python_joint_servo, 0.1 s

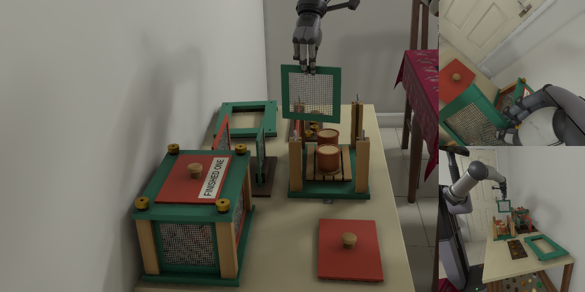R joints 125 39 70 110 -55 -46 -15, 427 43 310, 1 4 -100, 23 97 4, 2, tips 12 31 105, 20 46 106, 5 46 105, -8 36 48. Torso joints 781. Base. Camera 395 1116 661, 20 -87 -44, -98 -18 -9
arm.servo_j([2.177, 0.679, 1.224, 1.927, -0.955, -0.803, -0.266])
arm.gripper.move(0.002)
arm.move_thumb(0.012, 0.031, 0.105)
arm.move_index(0.020, 0.046, 0.106)
arm.move_middle(0.005, 0.046, 0.105)
arm.move_ring(-0.008, 0.036, 0.048)
torso.move(0.781)
base.move(0.000, 0.000, 0.000)

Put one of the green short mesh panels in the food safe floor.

arm.servo_j([2.121, 0.675, 1.297, 1.940, -0.873, -0.864, -0.439])
arm.gripper.move(0.000)
arm.move_thumb(0.013, 0.038, 0.102)
arm.move_index(0.019, 0.041, 0.105)
arm.move_middle(0.005, 0.043, 0.104)
